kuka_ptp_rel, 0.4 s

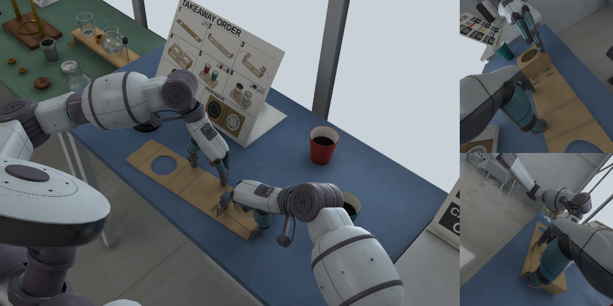R joints 102 59 -65 122 112 -55 -39, 589 -76 66, 0 28 -96, 0 96 28, 55, tips 21 6 153, 21 109 155, 9 54 91. L joints 101 46 -59 108 94 -78 -33, 680 102 26, 0 7 -100, -2 100 7, 53, tips 22 -7 153, 22 -108 155, 8 -55 93. Torso joints 268. Base. Camera 9 -501 1067, 54 42 -73, 62 -79 0

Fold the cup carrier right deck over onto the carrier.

R: PTP_REL {A1 0.08, A2 -0.37, A3 -0.14, A4 0.14, A5 -0.69, A6 0.13, A7 0.56}
R: GRIP(53.8)
R: SET_middle({middle_x 0.0, middle_y 0.1, middle_z -1.1})
L: GRIP(53.6)
